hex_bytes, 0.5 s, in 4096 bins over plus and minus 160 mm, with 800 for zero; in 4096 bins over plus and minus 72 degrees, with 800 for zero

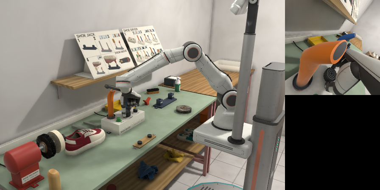R -100 665 1598, -7 100 7, 33 -4 94, 36, tips 21 26 177, 21 102 178, 9 64 89, -14 61 80, -31 59 72. Base. Camera 762, 0 32 95, 100 0 0

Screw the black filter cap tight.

80E7F580581C76522EB788017FD80180081F8007F37E98BC80A7DB89280B7CA86A800800800
